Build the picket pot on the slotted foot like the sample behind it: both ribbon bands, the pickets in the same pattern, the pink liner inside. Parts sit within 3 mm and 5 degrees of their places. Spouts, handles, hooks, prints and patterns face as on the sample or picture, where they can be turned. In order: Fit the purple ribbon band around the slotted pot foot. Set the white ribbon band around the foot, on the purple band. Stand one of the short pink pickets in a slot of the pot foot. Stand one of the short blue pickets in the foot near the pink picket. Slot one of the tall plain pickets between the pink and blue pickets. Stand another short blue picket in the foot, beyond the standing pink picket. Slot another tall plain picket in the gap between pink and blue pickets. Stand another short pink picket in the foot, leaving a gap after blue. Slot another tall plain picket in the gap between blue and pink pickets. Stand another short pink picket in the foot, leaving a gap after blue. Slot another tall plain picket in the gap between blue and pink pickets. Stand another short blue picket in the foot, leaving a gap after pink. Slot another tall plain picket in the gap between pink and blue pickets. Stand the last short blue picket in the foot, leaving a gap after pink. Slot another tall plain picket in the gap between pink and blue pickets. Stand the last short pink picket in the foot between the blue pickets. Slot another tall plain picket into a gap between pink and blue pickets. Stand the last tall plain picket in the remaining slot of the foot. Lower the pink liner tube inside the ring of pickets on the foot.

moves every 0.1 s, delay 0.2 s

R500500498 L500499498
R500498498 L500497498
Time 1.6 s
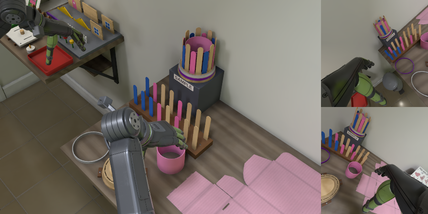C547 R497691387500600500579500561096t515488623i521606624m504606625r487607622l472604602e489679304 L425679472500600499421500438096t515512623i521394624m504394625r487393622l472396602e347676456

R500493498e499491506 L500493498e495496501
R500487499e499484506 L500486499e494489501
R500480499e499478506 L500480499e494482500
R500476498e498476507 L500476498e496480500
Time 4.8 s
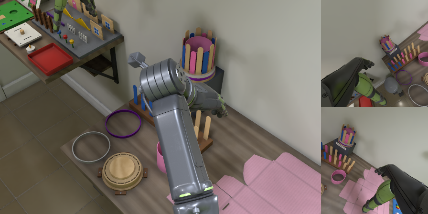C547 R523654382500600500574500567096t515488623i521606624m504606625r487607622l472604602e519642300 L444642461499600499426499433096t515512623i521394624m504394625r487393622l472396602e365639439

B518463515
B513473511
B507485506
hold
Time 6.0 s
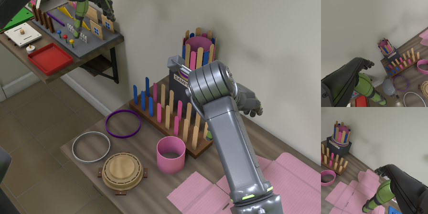C547 R537654381500600500571500571096t515488623i521606624m504606625r487607622l472604602e539642299 L454642456500600499430499429096t515512623i521394624m504394625r487393622l472396602e377639430

Lt500507497i500492496m500495498r500498499
Lt498514492i500486492m500487492r500491495l499495497
Lt500520488i500480487m500484489r500488492l499491494
Lt500517487i500481485m500485488r500480486l498484486
Lt501511490i500489490r500485489l498484485
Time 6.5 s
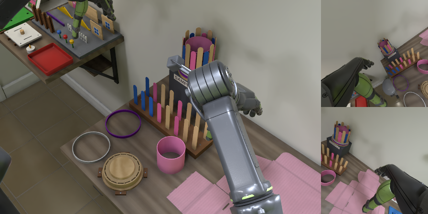C547 R537654381500600500571500571096t515488623i521606624m504606625r487607622l472604602e539642299 L454642456500600499430499429096t514522619i521387621m504385621r487388619l471393601e377639430

Li500494493m500492493r500491492
Lm500495496r500496496l499494493
Ll500497496
R501501493 L500506499500499500500t500498501i500502502m500501501r500501501l500500499
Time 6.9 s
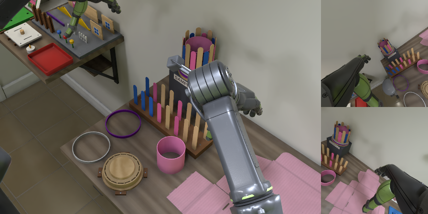C547 R537654381500600500571500571096t515488623i521606624m504606625r487607622l472604602e539642299 L454642456500600499430499429096t515536607i521371608m504372609r487371606l469377586e377639430

R505501483 L500516499500498500500t500493505i500506504m500503502
R509500471 L500530499500496500500t500497502i500502501m500501500
R513500459 L500546499500494500500t500492506i500504502m500502501
R515500452 L500557499500492500500t500501500i500499500m500499500
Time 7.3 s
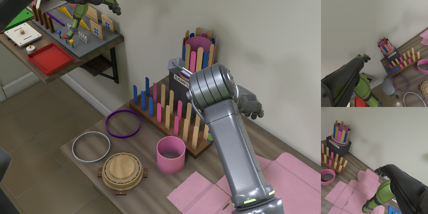C547 R538654376501600500571500571096t515488623i521606624m504606625r487607622l472604602e540643293 L454646456500600499431499428096t515532609i521374610m504372610r487371606l470379588e375642430

R516501451 L501561500500492500500t500496503i500503502m500502501
R516500450 L501563500500492499500t500505496i500498499m500499500e485519498
R516500450 L501564500500491499500t500504497i500498499
R515500450 L501563500501490500500
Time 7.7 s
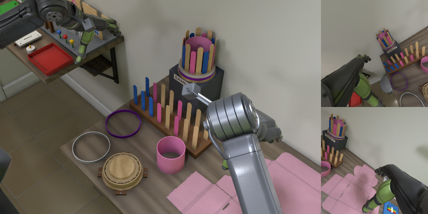C547 R545654357501600500571500571096t515488623i521606624m504606625r487607622l472604602e543646273 L455670456500600499440499420096t515530612i521375610m504373610r487372606l470379588e369652430

R515501451 L502563500501489500500
R514501457 L504563502500486500500
R510500468 L507562504500482500500
R506501480 L511562508501477500500
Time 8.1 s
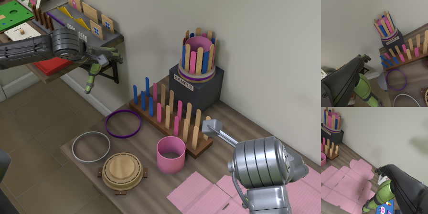C547 R552654336501600500571500571096t515488623i521606624m504606625r487607622l472604602e540648254 L456697457500600500453500412096t515534609i521373609m504372610r487372606l470379588e368661429

L515561511501470500500e539526500
R501501498 L517559511501469499500e544527497
L516558510501473499500e543527494
L510555506501480500500
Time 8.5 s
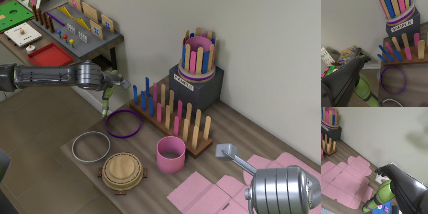C547 R555654329501600500571500571096t515488623i521606624m504606625r487607622l472604602e539649249 L461723460500600501488501401096t515534608i521373609m504372610r487372606l470379588e383672429

L504543503501490500500
L501531501
L500520500500499500500
L500511500
